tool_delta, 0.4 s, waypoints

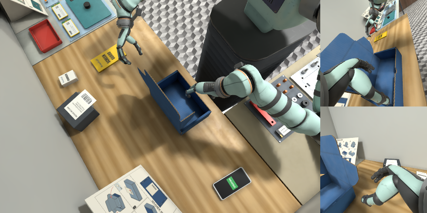R -139 691 443, 52 66 -55, -73 0 -69, 47, tips 13 9 104, 18 70 106, 3 69 105. L 115 693 276, 0 100 2, 99 0 -16, 75, tips 12 4 104, 18 -83 105, 3 -83 105. Base. Camera 841, -5 95 32, 100 5 0

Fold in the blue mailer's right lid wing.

R514581535495518504501t500499500i500500500m500500500 L485448574500499502500t500500500i500500500m500500500 B500500500
